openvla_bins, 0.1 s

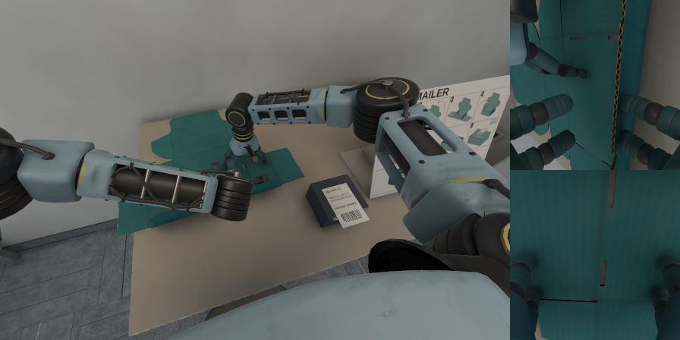R -32 -24 694, 1 57 82, -91 34 -23, 112, tips 20 -65 132, 19 68 131, -19 67 131, -19 -65 132. L -72 41 568, -14 -3 99, 28 96 7, 37, tips 19 28 113, 19 -25 111, -19 -25 111, -19 28 112. Base. Head -20 54. Camera 565, 0 -58 -81

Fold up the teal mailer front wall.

128 128 128 128 128 128 232 127 127 127 128 128 128 128 128 128 128 128 128 119 125 135 121 130 128 68 128 128 128 128 128 128 128 128 128 128 128 128 128 128 128 128 128
